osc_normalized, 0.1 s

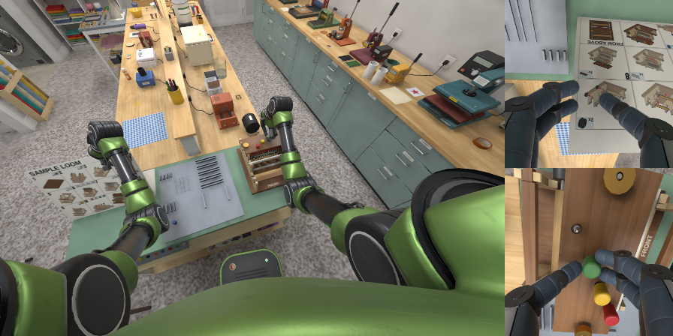R 687 -195 230, -5 -3 -100, -92 -39 6, 15, tips 0 -16 144, 12 15 146, -12 17 146. L 610 499 256, 15 8 -98, -14 99 6, 21, tips 0 20 145, 12 -19 147, -12 -19 147. Base. Camera 103 -11 899, 51 -9 -85, -17 -99 0

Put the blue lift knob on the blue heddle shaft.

[-0.038, 0.089, 0.041, -0.012, 0.017, 0.044, 0.74, 0.000, 0.000, 0.000, 0.000, 0.000, 0.000, 0.000, 0.000, 0.000, -0.118, 0.032, -0.036, -0.006, 0.001, 0.052, 0.65, 0.000, 0.000, 0.000, 0.000, 0.000, 0.000, 0.000, 0.000, 0.000, 0.000, 0.000, 0.000]
